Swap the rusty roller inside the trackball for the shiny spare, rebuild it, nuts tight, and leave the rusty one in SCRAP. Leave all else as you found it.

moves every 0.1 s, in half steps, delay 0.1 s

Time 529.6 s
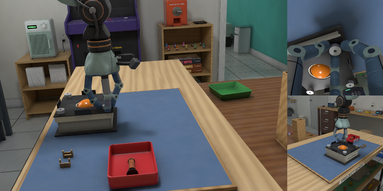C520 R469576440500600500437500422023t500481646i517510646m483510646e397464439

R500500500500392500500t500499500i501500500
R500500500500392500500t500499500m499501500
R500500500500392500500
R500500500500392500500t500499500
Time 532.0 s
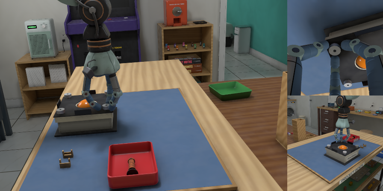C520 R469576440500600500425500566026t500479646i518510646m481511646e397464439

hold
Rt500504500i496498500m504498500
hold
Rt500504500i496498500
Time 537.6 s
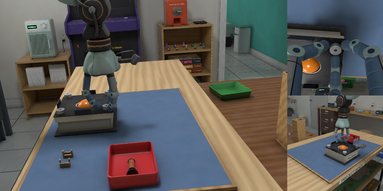C520 R469576440500600500473500404025t500479646i518511647m483510646e397464439

R500500500498392500500t500499500m499500500
R500500500498394500500
R500500500500394500500i500499499
R500500500500394500500
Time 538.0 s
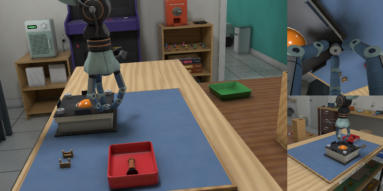C520 R469576440500600499552499415027t500479646i518511647m482510646e397464439

R500500500500392500500
R500500500500394500500
R500500500500394500500
R500500500500392500500
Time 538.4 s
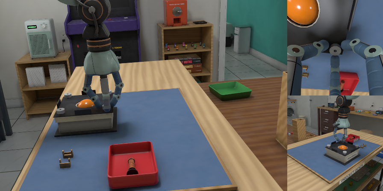C520 R469576440500600500598500479026t500478646i518510646m482510646e397464439

R500500500498392500500
R500500500498394500500
R500500500500392500500
R500500500500392500500
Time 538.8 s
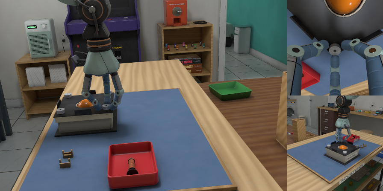C520 R469576440500600500582500557026t500478646i518510646m482510646e397464439

R500500500500392500500
R500500500500394500500
R500500500498394500500
R500500500498392500500
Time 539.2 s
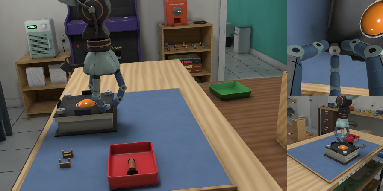C520 R469576440500600500515500599026t500478646i518510646m482510646e397464439

R500500500500390500500
R500500500500392500500
R500500500500400498500
R500500500500438498500
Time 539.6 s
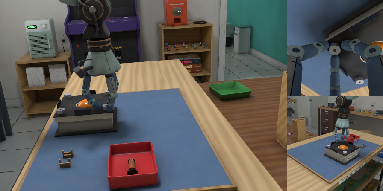C520 R469576440500600500438500579026t500478646i518510646m482510646e397464439

R500500498500478500500
hold
R500500500
Rt500505500i496498500m504498500
hold
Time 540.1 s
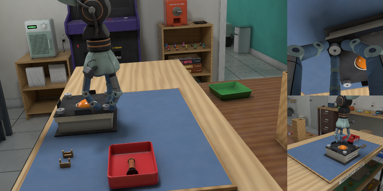C520 R469576440500600500425500566026t500478646i518510646m482510646e397464439

Rt500505500m504498500
Rt500499500i496498500m504498500
Ri496498500m501500500
Rt500503499i498499499m502499499
Rt500508497i494497496m507496496
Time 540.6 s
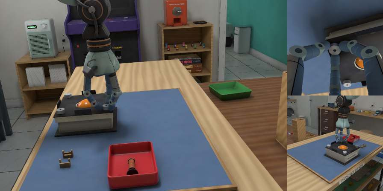C520 R469576440500600500425500566019t500481647i514508647m485509647e397464439

Rt500508497i493496496m508495496
R500500500500508500500
R500500500500546500500
R500500500500586500500
R500500500500604500500i492497496m508495496
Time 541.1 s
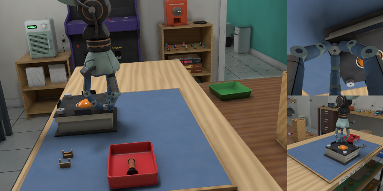C520 R469576440500600500436500577017t500483646i514507646m486508646e397464439

R500500500500608500500t500507497i491497496m509494495
R500500500502608500500t500508497i490496495m510493495
R500500500502610500500i489496495
R500500500500608500500
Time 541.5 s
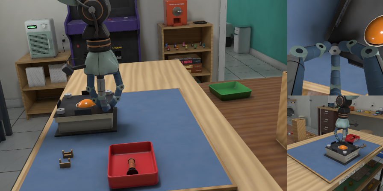C520 R469576440501600500510500599016t500483646i514507646m487509646e397464439

R500500500500608502500m510493494
R500500500502608500500i489497495
R500502500502608500500
R500500500500608500500
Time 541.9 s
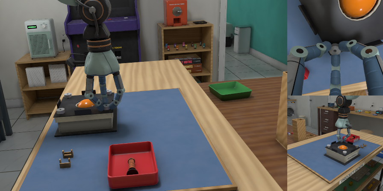C520 R469576440500600500580500560016t500484646i514507646m487509646e397464439

R500500500500608500500
R500502500502608500500
R500502500502608500500
R500502500500608500500
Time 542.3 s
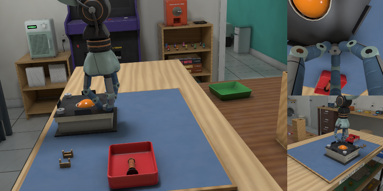C520 R469576440500600500599500483016t500484646i514508646m487509646e397464439

R500502500500608500500
R500502500502610500500t500508496i488498495
R498502500502608500500
R498502500500608500500
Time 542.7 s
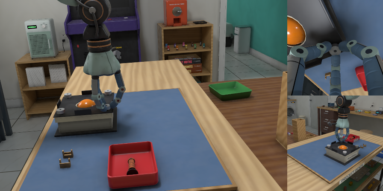C520 R469576440500600500555500417016t500484646i514508646m487509646e397464439

R500502500500608500500
R500502500502608500500
R498502498502610500500
R498502500500610502500
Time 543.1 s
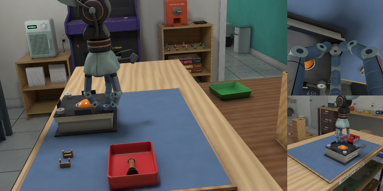C520 R469576440501600500477500403016t500485646i514509646m487509646e397464439

R498502500500608502500
R498502500500608500500
R498502500500602500500
R498502500500564500500
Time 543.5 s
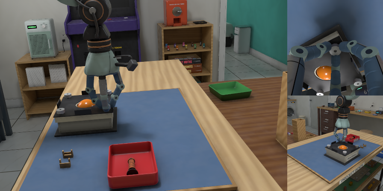C520 R469576440500600500413500451016t500484646i514508646m487509646e397464439

hold
hold
hold
Rt500504499i494499498m505496498
R498502502500488500500t500501500i499500500m501500500
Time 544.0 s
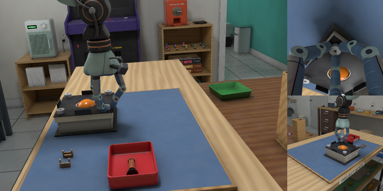C520 R469576440500600500403500477016t500484646i514508646m487509646e397464439

R498502502500450500500t500498500i502501500m498501500
R498502500500412500500t500497500i503502500m497502500
R500502500500394500500t500498499
R500500500500392500500
